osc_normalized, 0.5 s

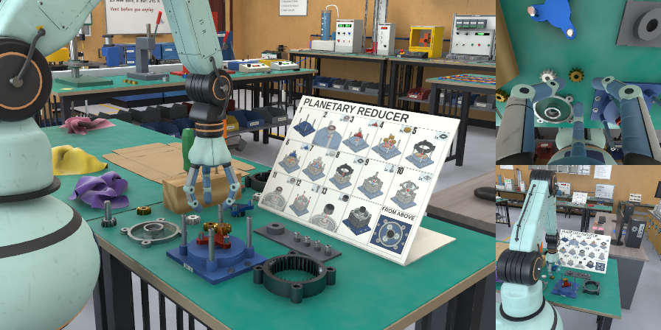R 402 33 67, -1 -1 -100, -47 -88 1, 47, tips 0 -31 146, 27 16 147, -27 16 147. Base. Camera -235 -821 452, 63 73 -27, 75 -66 0

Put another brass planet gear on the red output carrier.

[0.012, 0.026, -0.127, 0.006, 0.001, -0.022, 0.34, 0.000, 0.000, 0.000, 0.000, 0.000, 0.000, 0.000, 0.000, 0.000, 0.000, 0.000, 0.000]
